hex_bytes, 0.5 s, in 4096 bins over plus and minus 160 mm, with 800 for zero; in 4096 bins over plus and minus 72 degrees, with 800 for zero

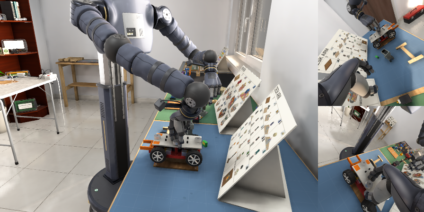R 62 362 668, 0 100 0, -25 -1 97, 37, tips 15 21 124, 24 73 125, 6 73 125, -10 40 66, -22 39 59. L 232 321 988, 0 100 0, 7 0 100, 37, tips 14 -20 125, 23 -73 125, 7 -73 125, -10 -40 66, -21 -39 59. Base. Camera 1216, 0 33 94, 100 0 0

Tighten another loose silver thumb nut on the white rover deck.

80C8078028077FE807B5D8058657F68007B98008007BC7F48008008008008008008008008008008008009C1800800800800800800800800800800800800800800800800800800
